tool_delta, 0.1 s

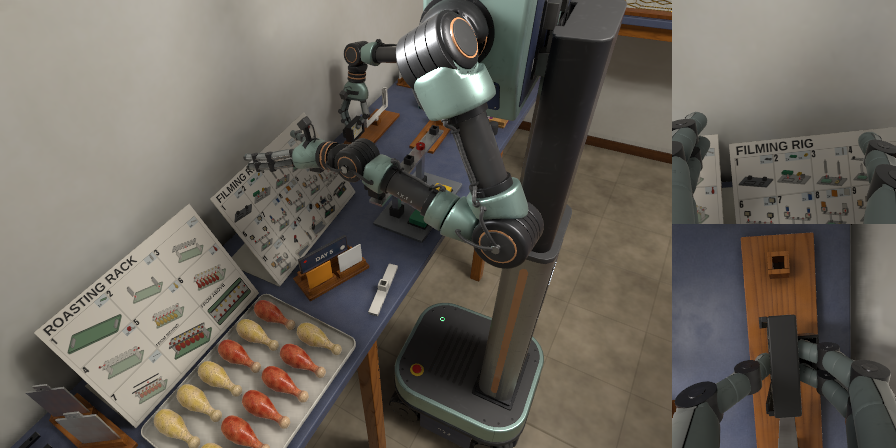R -37 902 1413, -15 97 -21, -84 -1 54, 16, tips 0 -16 145, 12 17 146, -12 17 146. L -209 617 900, -81 18 56, 59 11 80, 126, tips 0 75 145, 12 -74 147, -12 -74 147. Base. Camera 1000, -8 69 72, 99 11 0

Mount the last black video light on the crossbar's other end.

R505499485500500501485t500525488i500480491m500480492 L500500500500500500500 B500500500
